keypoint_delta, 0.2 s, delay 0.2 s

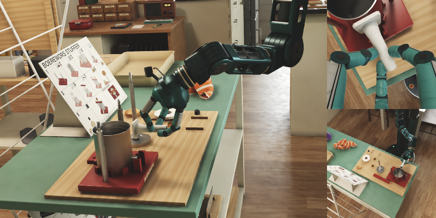R -53 473 1168, -40 89 24, 89 31 34, 18, tips 0 -15 150, 18 11 152, -13 8 151. Base. Camera 629, -3 34 94, 100 8 0

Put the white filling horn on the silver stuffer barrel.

R500545498513504506486495496t501502499i485491491m508502497 B500500500
